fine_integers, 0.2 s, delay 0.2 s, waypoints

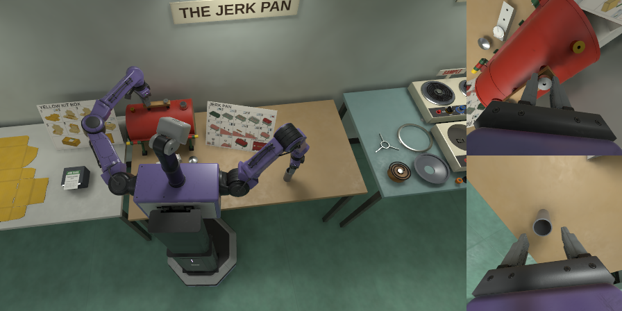R 301 -562 159, 0 0 -100, 98 -21 0, 66. L 618 256 349, 0 0 -100, 69 73 0, 27. Base. Camera -417 -223 1591, 48 0 -88, -1 -100 0
30148,-56237,15883,-24376,-19756,-27,6596,61819,25588,34863,11642,29164,49,2680,0,0,0

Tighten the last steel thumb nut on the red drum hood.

30093,-56209,15933,-24284,-19849,18,6596,61769,25705,34842,24354,19787,28,0,0,0,3
